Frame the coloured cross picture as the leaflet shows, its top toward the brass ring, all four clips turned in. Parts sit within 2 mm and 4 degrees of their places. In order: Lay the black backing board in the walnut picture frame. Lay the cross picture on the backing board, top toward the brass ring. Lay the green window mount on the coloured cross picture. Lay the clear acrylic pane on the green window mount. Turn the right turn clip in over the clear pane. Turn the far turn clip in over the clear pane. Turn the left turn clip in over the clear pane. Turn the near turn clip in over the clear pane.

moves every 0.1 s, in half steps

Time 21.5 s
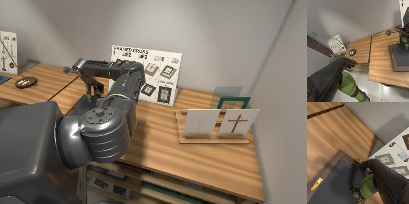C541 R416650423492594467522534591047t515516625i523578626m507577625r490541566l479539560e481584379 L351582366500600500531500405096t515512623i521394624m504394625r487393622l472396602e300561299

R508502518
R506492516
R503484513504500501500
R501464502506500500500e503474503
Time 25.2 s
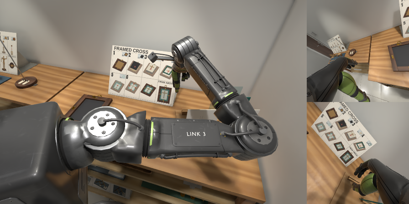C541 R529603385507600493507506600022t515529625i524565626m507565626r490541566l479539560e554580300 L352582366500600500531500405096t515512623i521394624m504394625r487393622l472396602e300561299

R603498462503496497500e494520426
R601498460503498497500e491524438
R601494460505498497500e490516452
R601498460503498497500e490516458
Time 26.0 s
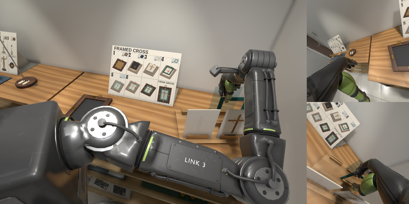C541 R575603368510600499502501600022t515529625i524565626m507565626r490541566l479539560e551587281 L352582366500600500531500405096t515512623i521394624m504394625r487393622l472396602e300561299

R594504464502498499500e500500500
R584506470e502500509
R559504478
R535502486
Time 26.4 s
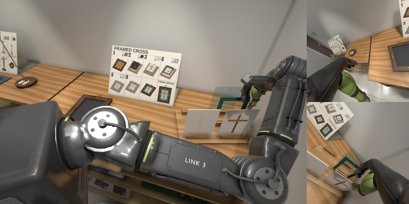C541 R593605361510600500501500600022t515529625i524565626m507565626r490541566l479539560e551587282 L352582366500600500531500405096t515512623i521394624m504394625r487393622l472396602e300561299

R514500493
hold
R498498501
hold
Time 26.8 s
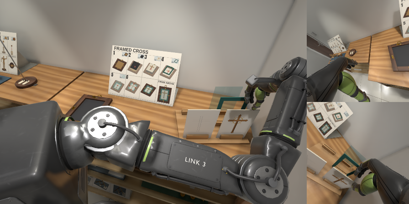C541 R595605360510599500501500600022t515529625i524565626m507565626r490541566l479539560e551586282 L352582366500600500531500405096t515512623i521394624m504394625r487393622l472396602e300561299

hold
hold
R496496501
R495496503
hold
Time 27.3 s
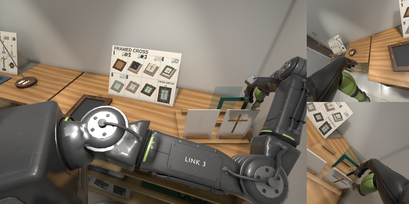C541 R595605361510599500502500600022t515529625i524565626m507565626r490541566l479539560e551586282 L352582366500600500531500405096t515512623i521394624m504394625r487393622l472396602e300561299

hold
hold
R498510501
R497524503
R497536503
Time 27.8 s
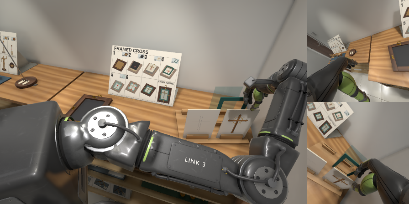C541 R595608361510599500501500600022t515529625i524565626m507565626r490541566l479539560e551587282 L352582366500600500531500405096t515512623i521394624m504394625r487393622l472396602e300561299

R498540501
R498536500
R498528501
R498514501
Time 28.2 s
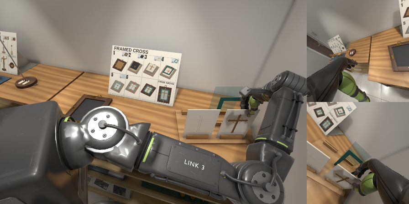C541 R595616362510599500502500600022t515529625i524565626m507565626r490541566l479539560e550590280 L352582366500600500531500405096t515512623i521394624m504394625r487393622l472396602e300561299

R498502500
hold
hold
Rt500506500i500494500m500494500
hold
